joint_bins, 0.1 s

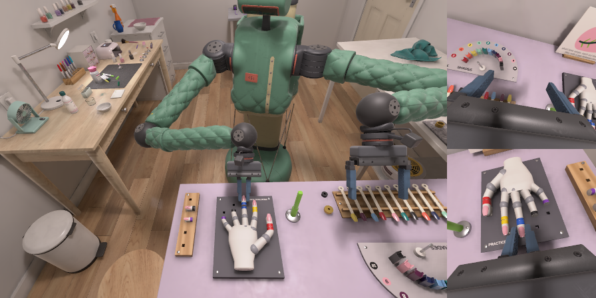R joints 68 26 -68 117 -144 93 61, 766 48 42, 66 14 -74, 25 -97 4, 15. L joints 94 68 -80 121 -122 83 67, 774 389 192, 68 16 -72, 24 -97 1, 110. Torso joints 453. Base. Camera 1156 131 675, -67 -24 -71, -27 96 -7

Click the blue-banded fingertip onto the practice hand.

127 128 128 129 127 128 128 0 128 128 128 128 128 128 128 255 128 128 128 128
